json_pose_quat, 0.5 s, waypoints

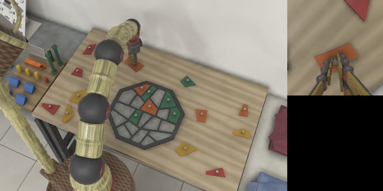R 713 308 28, 1 -1 -100, 54 84 0, 12. Base. Camera -194 -434 1550, 42 32 -85, 59 -81 -1
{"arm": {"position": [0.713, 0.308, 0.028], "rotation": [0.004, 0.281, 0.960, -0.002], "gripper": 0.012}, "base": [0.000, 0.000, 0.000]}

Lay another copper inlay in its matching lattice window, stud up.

{"arm": {"position": [0.708, 0.306, 0.053], "rotation": [0.004, 0.280, 0.960, -0.001], "gripper": 0.000}}
